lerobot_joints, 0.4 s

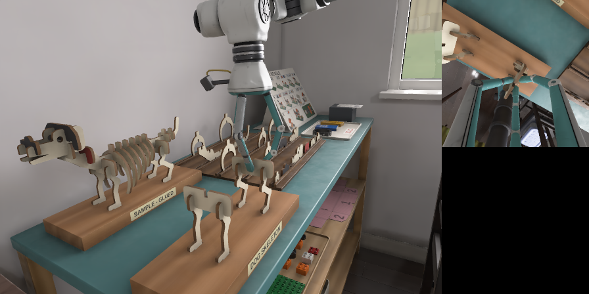R joints 82 45 -96 106 -96 78 2, 439 -112 128, -3 5 -100, -49 -87 -4, 15, tips 0 -12 200, 13 8 198, -12 8 199. Torso joints 458. Base. Camera 471 459 342, 6 -95 -29, -100 -4 -5
{"j1.pos": 82.3, "j2.pos": 44.8, "j3.pos": -96.4, "j4.pos": 106.5, "j5.pos": -96.4, "j6.pos": 78.2, "j7.pos": 1.6, "grip.pos": 8, "thumb_x.pos": 0.0, "thumb_y.pos": -11.8, "thumb_z.pos": 199.6, "index_x.pos": 12.7, "index_y.pos": 7.7, "index_z.pos": 197.9, "middle_x.pos": -12.4, "middle_y.pos": 8.1, "middle_z.pos": 198.8, "t1.pos": 457.8, "forward.pos": 0.0, "left.pos": 0.0, "turn_left.pos": 0.0}

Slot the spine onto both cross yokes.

{"j1.pos": 86.9, "j2.pos": 50.9, "j3.pos": -93.1, "j4.pos": 108.8, "j5.pos": -91.4, "j6.pos": 83.3, "j7.pos": 3.3, "grip.pos": 7, "thumb_x.pos": 0.0, "thumb_y.pos": -13.4, "thumb_z.pos": 199.6, "index_x.pos": 10.2, "index_y.pos": 7.3, "index_z.pos": 198.2, "middle_x.pos": -11.2, "middle_y.pos": 7.5, "middle_z.pos": 199.1, "t1.pos": 457.9, "forward.pos": 0.0, "left.pos": 0.1, "turn_left.pos": 0.0}
